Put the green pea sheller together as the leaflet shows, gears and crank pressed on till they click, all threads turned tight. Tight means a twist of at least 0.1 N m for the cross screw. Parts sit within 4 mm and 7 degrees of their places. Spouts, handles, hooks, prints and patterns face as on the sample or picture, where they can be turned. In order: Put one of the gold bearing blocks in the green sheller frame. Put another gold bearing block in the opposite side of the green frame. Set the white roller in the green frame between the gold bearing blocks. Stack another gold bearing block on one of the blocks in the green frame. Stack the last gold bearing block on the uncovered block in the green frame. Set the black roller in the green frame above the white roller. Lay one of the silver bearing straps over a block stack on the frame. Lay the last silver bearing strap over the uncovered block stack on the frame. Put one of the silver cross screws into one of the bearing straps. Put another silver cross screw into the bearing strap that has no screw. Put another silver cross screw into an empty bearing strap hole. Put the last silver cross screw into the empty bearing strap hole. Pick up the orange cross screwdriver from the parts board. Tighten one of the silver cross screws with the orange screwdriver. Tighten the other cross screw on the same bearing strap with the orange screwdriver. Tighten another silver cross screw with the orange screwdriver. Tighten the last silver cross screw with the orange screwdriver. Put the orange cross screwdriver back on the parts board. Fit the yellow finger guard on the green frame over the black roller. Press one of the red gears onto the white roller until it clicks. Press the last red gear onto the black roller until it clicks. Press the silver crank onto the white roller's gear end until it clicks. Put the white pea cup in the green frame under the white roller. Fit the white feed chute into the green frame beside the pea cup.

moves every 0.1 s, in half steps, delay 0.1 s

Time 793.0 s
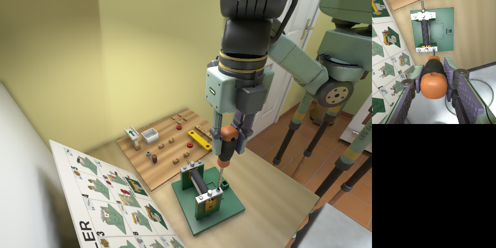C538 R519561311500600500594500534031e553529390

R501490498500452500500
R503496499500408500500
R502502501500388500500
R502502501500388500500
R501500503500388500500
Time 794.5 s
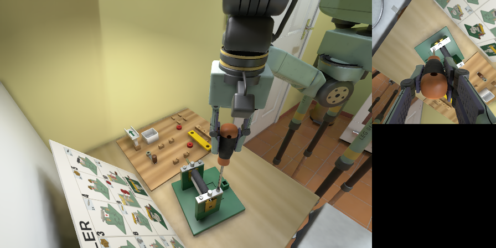C538 R519561311500600500401500484031e547540387

R497498501500386500500e501498498
R498500499500388500500
R499500497500384500500e501498498
R501500498500384500500
R500498500500386500500e503498499
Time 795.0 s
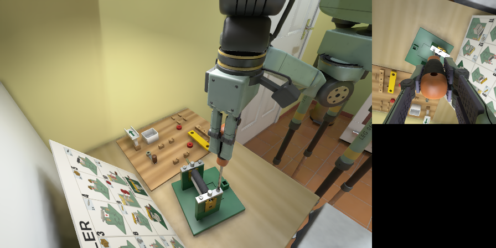C538 R518560311500600500458500409031e547540387

R498500499500386500500
R498500499500394500500e501498498
R501504498500434500500
R500506500500486500500
R500506500500544500500
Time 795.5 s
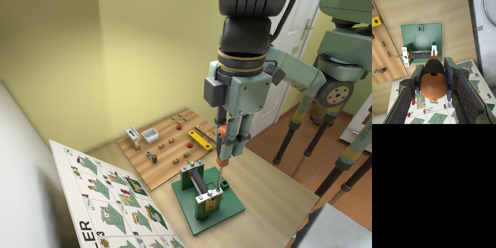C538 R518561311500600500538500408031e547540387

R501502503500590500500
R501502503500610500500
R499502502500614500500
R502502501501614498500
R502502501500614500500
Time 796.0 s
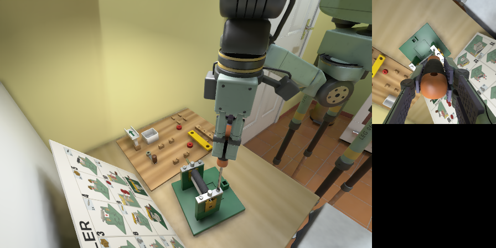C538 R518561311500600500452500412031e549536389

R502502501500612500500
R500502500501616498500
R501502498501614498500
R503502499500612500500
R503502499500612500500
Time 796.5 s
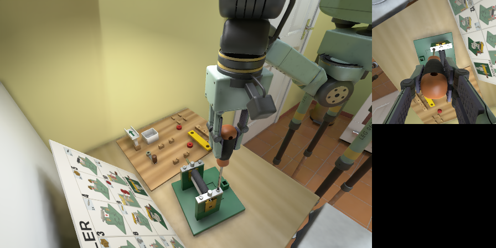C538 R519561311500600500400500501031e551531390

R501502498501614498500e505492499
R501502498501612498500
R501504498500616500500e503496499
R501504498500614500500e496506500
R498504499500614500500
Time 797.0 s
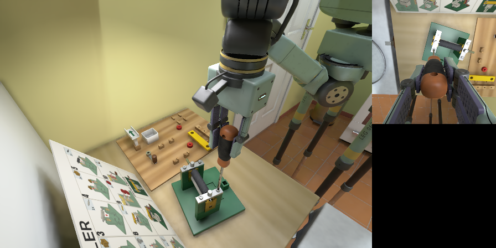C538 R519561311499600500455500589031e552530390

R498504499500612500500e497506498
R498504499500612500500
R498504499500614500500e498506499
R497504501500614500500
R497504501500616500500e502496501
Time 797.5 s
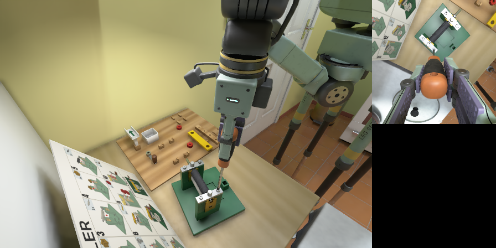C538 R519561311500600500557500582031e552530390

R497504501500608500500e495508501
R499504502500564500500
hold
hold
R498504499503500499500
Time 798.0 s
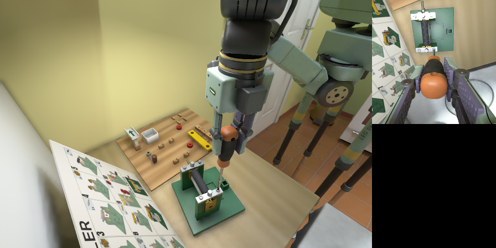C538 R519561311500600499594500533031e552530390

hold
hold
R500496500
R501490498500492500500
R503492499500450500500
